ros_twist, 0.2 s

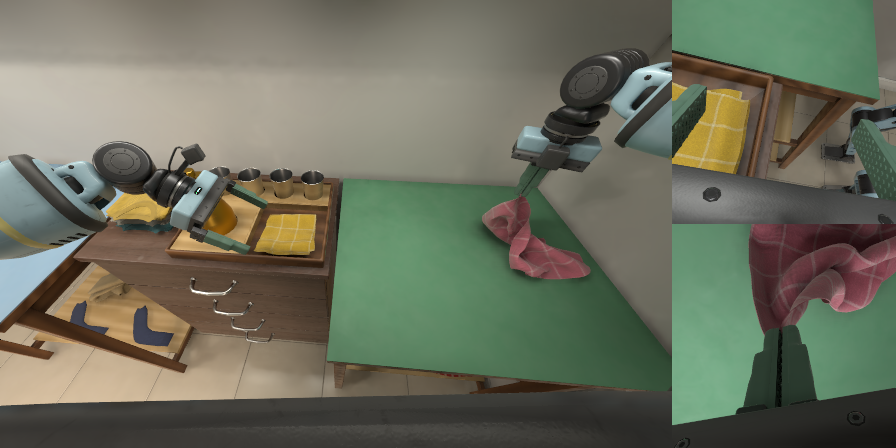R 562 -416 192, -3 -4 -100, -53 -85 5, 1. L 489 161 173, -7 -81 -58, -100 9 1, 110. Base. Camera 191 -1 511, 66 -1 -75, -2 -100 0

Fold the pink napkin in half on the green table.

right_twist: {linear: {x: -0.037, y: 0.181, z: 0.157}, angular: {x: 0.01, y: 0.03, z: 0.62}}
right_gripper: {position: 0.000}
left_twist: {linear: {x: 0.000, y: 0.000, z: 0.000}, angular: {x: 0.00, y: 0.00, z: 0.00}}
left_gripper: {position: 0.110}
cmd_vel: {linear: {x: 0.000, y: 0.000}, angular: {z: 0.00}}
